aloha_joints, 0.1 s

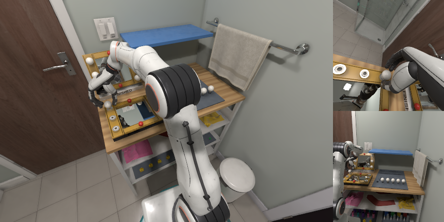R joints -11 25 79 15 77 -101, 650 249 91, 1 -1 -100, 21 98 -1, 49, tips 21 31 177, 34 101 178, 9 101 178, -14 57 94, -30 55 84. Torso joints 335. Base. Head -20 45. Camera 18 130 584, 67 -24 -71, -34 -94 0
[-0.197, 0.430, 1.373, 0.264, 1.339, -1.761, 0.36, 0.021, 0.031, 0.177, 0.034, 0.101, 0.178, 0.009, 0.101, 0.178, -0.014, 0.057, 0.094, -0.030, 0.055, 0.084, 0.335, 0.000, 0.000, 0.000, -0.342, 0.784]

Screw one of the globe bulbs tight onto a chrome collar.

[-0.186, 0.592, 1.135, 0.137, 1.706, -2.146, 0.29, 0.022, 0.040, 0.176, 0.033, 0.097, 0.178, 0.009, 0.097, 0.177, -0.014, 0.058, 0.091, -0.029, 0.055, 0.082, 0.335, 0.000, 0.000, 0.000, -0.341, 0.784]
